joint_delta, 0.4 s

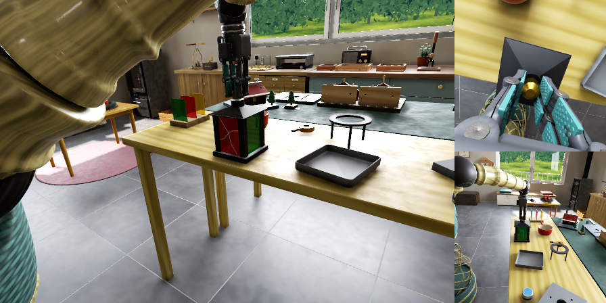R joints 141 47 43 108 -61 -77 -119, 693 -290 198, 0 0 -100, -31 -95 0, 25. Torso joints 484. Camera -37 -575 334, 84 38 -38, 38 -92 -7

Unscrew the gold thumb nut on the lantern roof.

R500500500499502499499514
